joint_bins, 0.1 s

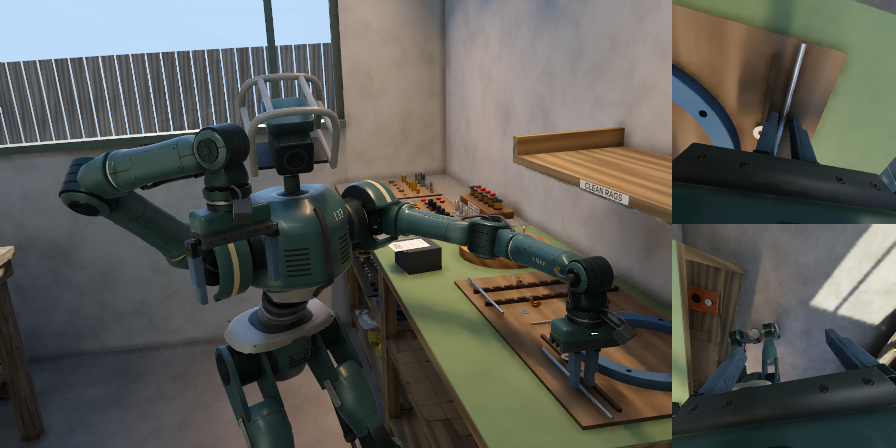R joints -14 133 38 94 -47 101 -152, 383 -323 315, 0 0 -100, 0 -100 0, 110. L joints 85 19 -77 41 -102 94 -8, 636 222 32, 0 0 -100, -49 -87 0, 18. Torso joints 318. Base. Camera 1092 -643 623, -78 56 -28, 60 80 -7

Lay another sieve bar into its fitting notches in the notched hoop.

128 128 128 128 128 128 128 255 127 127 128 127 128 127 127 41 128 128 128 128
